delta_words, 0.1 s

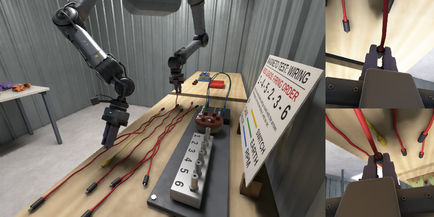R -204 321 458, -28 85 -45, 76 -9 -64, 13. L 106 299 1027, 16 95 27, -95 8 31, 13. Base. Camera 396, -1 39 92, 100 2 0

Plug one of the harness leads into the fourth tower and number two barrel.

R right 22 up 13 near 3 tipaway 3 cw 4 tipright 6 close 13 L left 14 up 27 near 41 tipnear 7 ccw 5 close 13 B500500500
